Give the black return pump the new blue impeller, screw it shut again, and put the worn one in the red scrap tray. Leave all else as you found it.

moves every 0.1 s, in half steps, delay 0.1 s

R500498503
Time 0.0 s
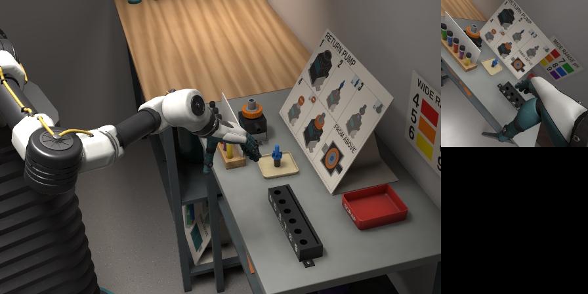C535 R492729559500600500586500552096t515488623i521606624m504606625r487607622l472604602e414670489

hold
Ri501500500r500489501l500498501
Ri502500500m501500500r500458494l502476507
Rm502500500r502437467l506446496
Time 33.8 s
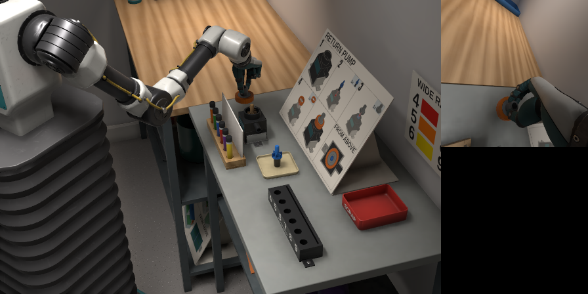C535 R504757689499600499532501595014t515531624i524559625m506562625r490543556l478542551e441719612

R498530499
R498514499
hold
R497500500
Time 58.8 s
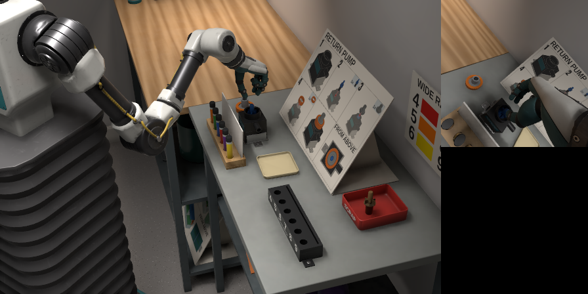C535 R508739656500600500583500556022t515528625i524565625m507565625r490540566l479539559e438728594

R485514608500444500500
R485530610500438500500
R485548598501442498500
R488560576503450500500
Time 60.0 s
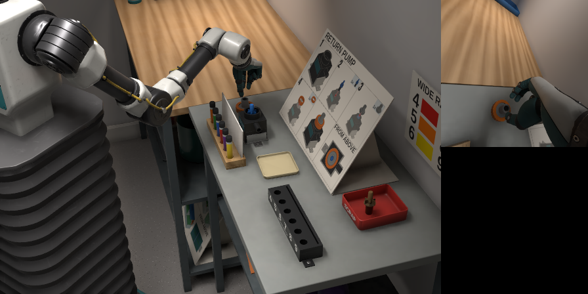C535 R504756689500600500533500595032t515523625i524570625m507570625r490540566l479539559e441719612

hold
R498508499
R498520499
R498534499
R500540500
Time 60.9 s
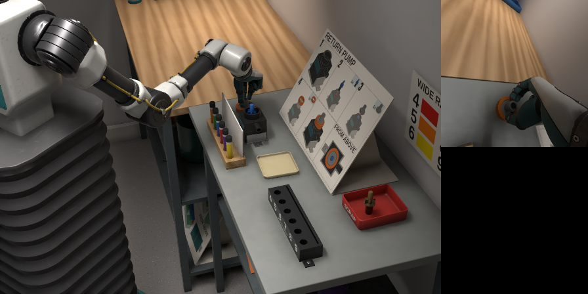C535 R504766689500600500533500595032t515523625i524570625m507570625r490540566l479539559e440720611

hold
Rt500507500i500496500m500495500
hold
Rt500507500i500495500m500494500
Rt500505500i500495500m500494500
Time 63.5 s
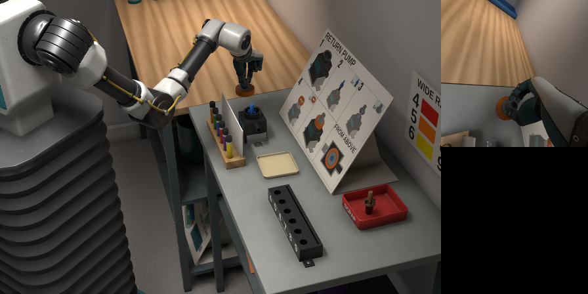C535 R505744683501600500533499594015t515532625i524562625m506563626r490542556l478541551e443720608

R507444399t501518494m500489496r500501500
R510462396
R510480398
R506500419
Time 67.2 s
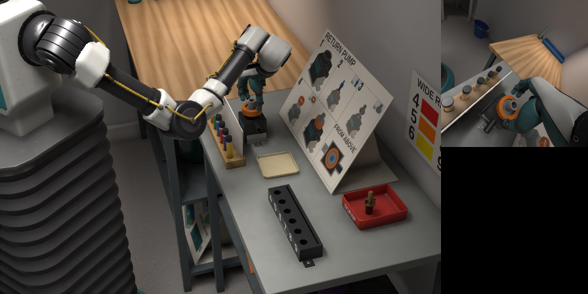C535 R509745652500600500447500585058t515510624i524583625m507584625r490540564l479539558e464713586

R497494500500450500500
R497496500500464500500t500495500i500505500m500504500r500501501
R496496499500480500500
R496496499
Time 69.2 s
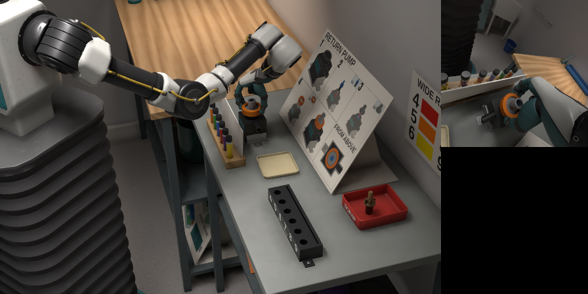C535 R509750652500600500420500560050t515515624i524580625m506580625r490540564l479540557e466707597

Rt503530493i499484498m500486497r500500497l500500498
Rt502523495i499488498m500489498r500500497l500500498
Rt502517497i499491499m500492499r500500497l500500498
R496496499500504500500t501514498i499493499m500494499l500501498
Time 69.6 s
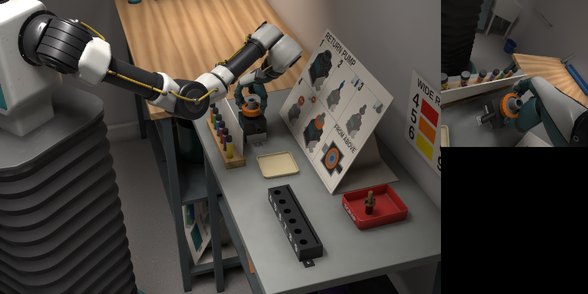C535 R509750652500600500420500560050t515514624i524580625m506580625r490540560l479540554e466707597

R496496499500520500500t502517497i499491499m500493498r500501497l500501498
R497498500501544498500t502522496i499489499m500490498l500501498
R498498499501576498500t503529494i499486498m500487497
R497498497500600500500t503533492i498484497m500486496r499501499l500501499
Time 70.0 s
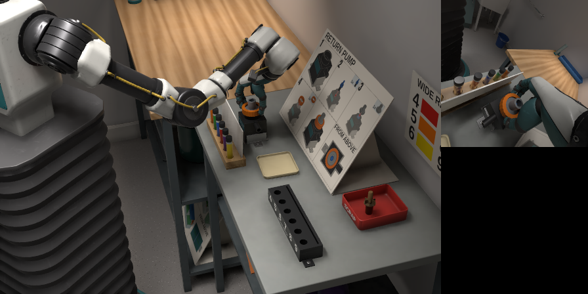C535 R509750652500600500433500574051t515514624i524580625m506579625r490541557l478541552e465710593

R497498497500612500500m500485496
R497498500500614500500r500502499
R497498500500614500500t504531493m500486497
R497498500500616500500t504529493i499485498m500487497
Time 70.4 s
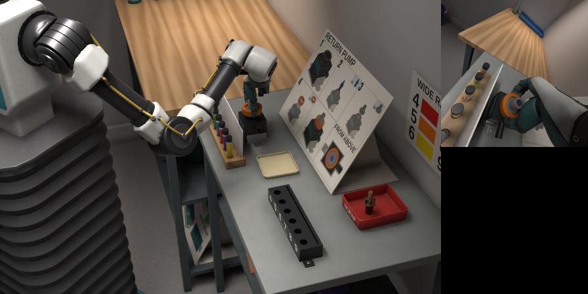C535 R509750652499600500500500600050t514515624i524580625m506579625r490543556l478542551e458720576

R497500500500616497500t504527494i499487498m500488497
R497500500500616497500t504525496i499488499m500489498
R497500500498616499500t503523496i498489499m499490498
R499500502497614500500t503522496
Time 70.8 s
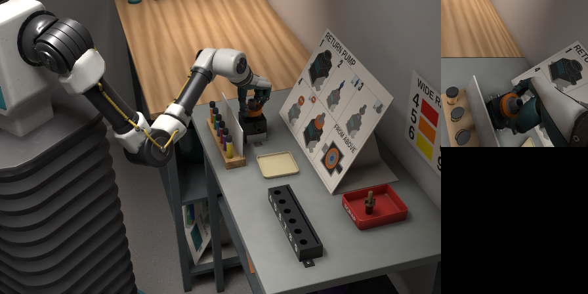C535 R509750652500600501570500571050t515515624i524580625m507580625r490543556l478542551e442729580

R499500502497616500500t502521497m500491498
R499500502498614499500t502523496m500490498
R499500502498616499500t502527494i499487498m500489497
R499500502497616500500t503529494i499486498m500488497
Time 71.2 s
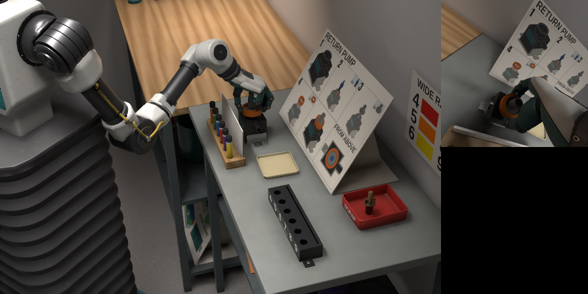C535 R509751652500600501600500502051t515514624i523580625m506579625r490543556l478542551e431730597

R499500502497616500500
R497500500497612500500t504530493i499486498m500488497
R498500499497594500500
R498500499497570500500t503522496i499489499m500491498
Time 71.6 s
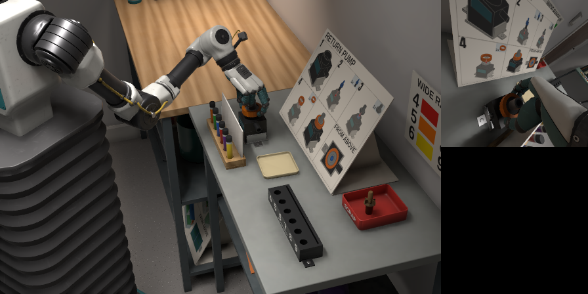C535 R509751652500600501574501433050t515514624i524579625m506579625r490543556l478542551e433722613

R498500499497540500500t501508500i499496500m500497500
Rt500499500i500501500m500501500
R498500499499502502500t500497500i500503500m500503500
R497500500499492502500t501496500i500505500m500505500
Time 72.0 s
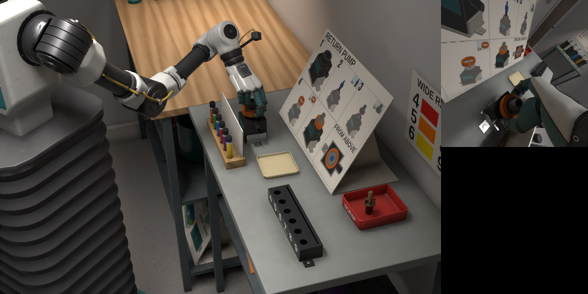C535 R509751652501600500555500417054t514512624i524581625m506580625r490543556l478542551e438716619

R497498500500474500500t501495500i500505500m500505500r500498504l501498502
R497496500500454500500t501497500i500502500m500502500r500499504l500499503
R496494499500426500500t501499500r500498507l500498505
R496494499500402500500t500501500
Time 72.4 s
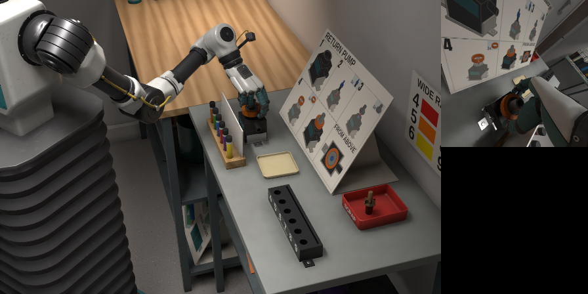C535 R509751653500600500572500431063t515507624i524585625m506585625r490542560l478541554e436719616

R497496497500392500500t500501500r499500503l500500502
R498496499501388498500r500500502l501500502
R498496499501388498500r500500502
R497496500501386498500l500500502
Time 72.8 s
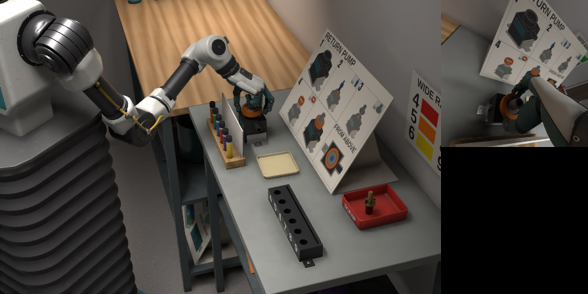C535 R509751652499600500600501497062t515508624i524585625m506585625r490541564l479540557e430728603

R497496500500388500500r500500501l500500502
R497496500500388500500
R497496500500388500500
R497496500502386501500
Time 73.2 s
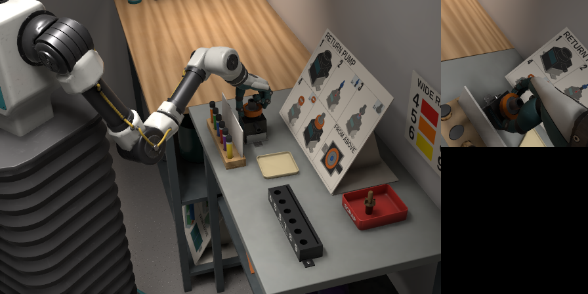C535 R509751652500600499574500567062t515508624i524585625m506585625r490540566l478539559e437731585

R497496500502386501500
R498496499502388501500
R500494500500388503500
R500494500500386503500
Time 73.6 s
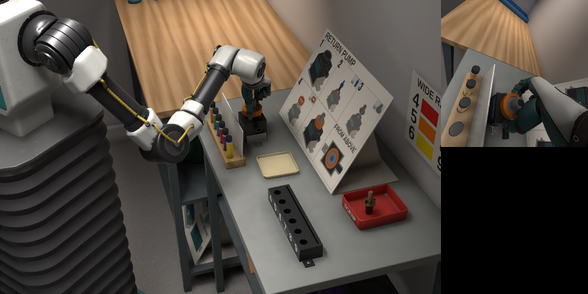C535 R509751652501600500507500600062t515508624i524585625m506585625r490540566l479539560e452724575

R499494502500388503500
R497494500502392501500t500505500i500495500m500495500
R497494500502404501500
R496494499500426500500t500505500i500495500m500495500
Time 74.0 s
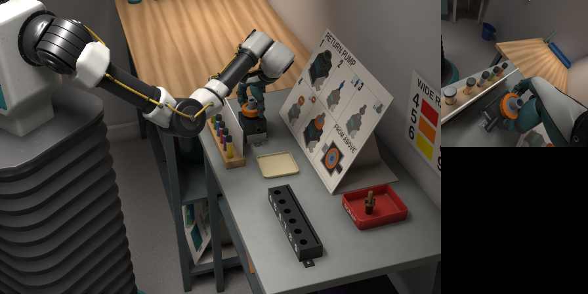C535 R509751652500600500437500578056t515511624i524582625m506582625r490540566l479539560e463714587

R496494499500458500500t500501500i500499500m500500501
Rt501515498i499493499m500493499r500500499l500500499
Rt502531494i499485498m500486497r500500497l500500497
Rt503541488i498480496m500481494l501500497
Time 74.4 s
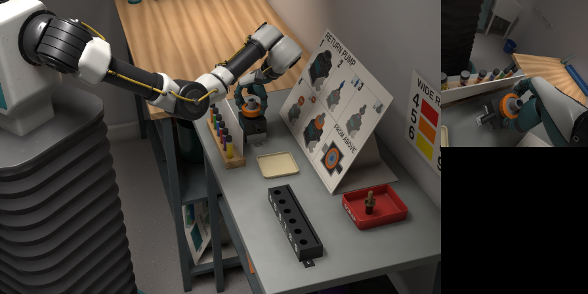C535 R509751652500600500420499559052t515513624i523580625m506580625r490540565l478540559e466707597

Rt502535491i499483497m500483495r500500497
R496496499498510499500t502529494i499485498m500485496r500500497l501501498
R496496499498532499500t502523496i499488499m500488498l500500498
R498496499500560500500t502517497i498491499m500491498r500500497l500500498
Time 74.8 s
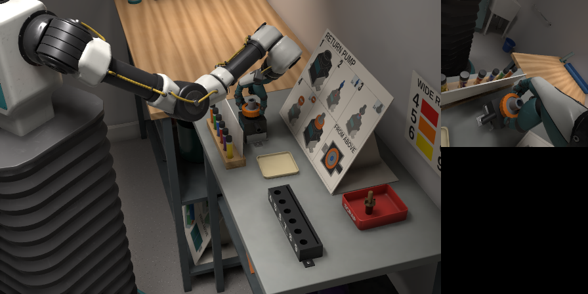C535 R509751652500600500422500563050t514514624i525579625m506579625r490540561l479540555e465708597

R498496499500588500500t502513499i498493500m500493499l500500498
R498498499500606500500t501509499i499495499m500494499r500501497l500501498
R497498497500614497500t501507499i499495499m500496499l500501498
R497498497501614498500i499496499
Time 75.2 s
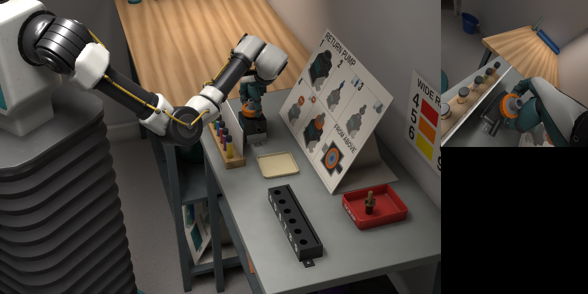C535 R509751652499600499472500596052t515513625i524580625m506580625r490541558l479541553e461716582

R497498500501614498500t501511499i499493500m500493499r499501499
R497496500500614500500t502517498i499490499m500490498
R497496500498614499500t502524496i499487499m500487497r500501499
R497498500498616499500t503523496i499488498m500488497r500501499l500501499
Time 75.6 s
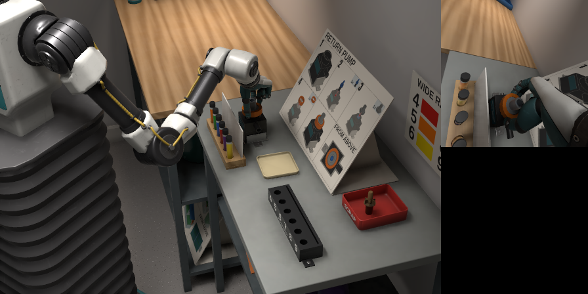C535 R509751652499600501547500588051t515514624i524579625m506580625r490542557l478541552e449726575

R497498500498616499500t502521497i499489499m500489498
R497498500498616499500t502519497i498491499m500490498
R497498500497614500500t502517498m500491498
R497498500497614500500t502516498i499492499m500492498
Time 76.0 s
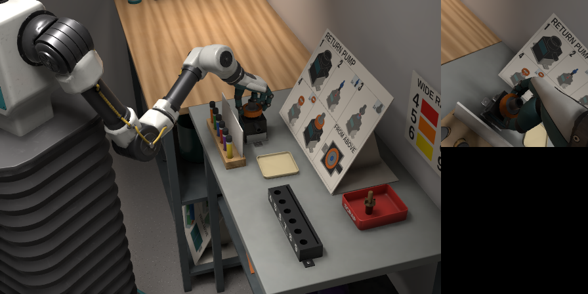C535 R509751652500600502595500530051t515514624i524579625m506579625r490543556l478542551e433731590

R497498500497616500500t502515498i499493499
R497498500497616500500t502514498
R497496500496616502500m500493499
R497496500496604502500
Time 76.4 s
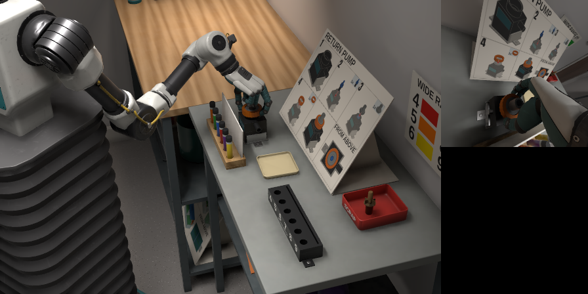C535 R509751652500600502589501455051t515513624i524579625m506579625r490543556l478542551e431726607

R497496500497582500500t502517498
R497496500497554500500t502518498m501492499
Rt503518498i499493499
Rt502509499i500496500m500496499
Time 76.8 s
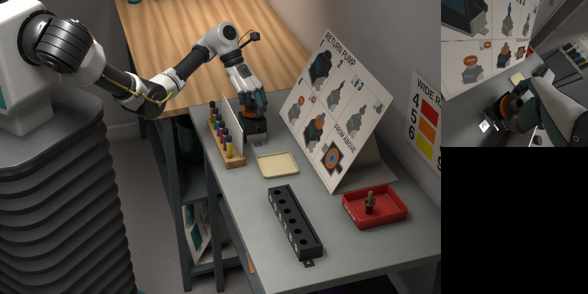C535 R509751652500600500556500417051t514513624i524579625m506579625r490543556l478542551e437717618

R497496500500498500500t501500500i500499500m499500500
R497496500500486500500t500498500i500502500m499502500
R497496500500466500500t500496500i500504500m500504500
R497496500500438500500t500496500i500504500m500504500
